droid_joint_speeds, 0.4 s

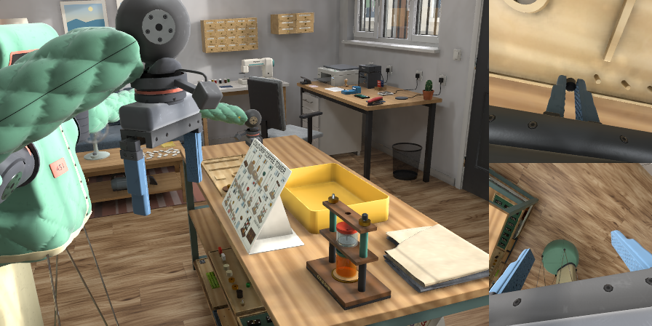R joints 147 81 -118 100 -76 116 -134, 587 -652 521, 0 0 -100, -43 -90 0, 110. L joints 83 79 -100 70 -85 74 8, 684 880 48, 0 0 -100, -29 96 0, 14. Torso joints 647. Base. Camera 707 -1216 742, -3 95 -32, 100 2 -5

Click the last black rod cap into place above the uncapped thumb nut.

[0.00, 0.00, 0.00, 0.00, 0.00, 0.00, 0.00, 0.00, 0.06, 0.03, 0.05, 0.12, -0.05, 0.10, 0.10, 1.00, 0.000, 0.000, 0.000, 0.000]
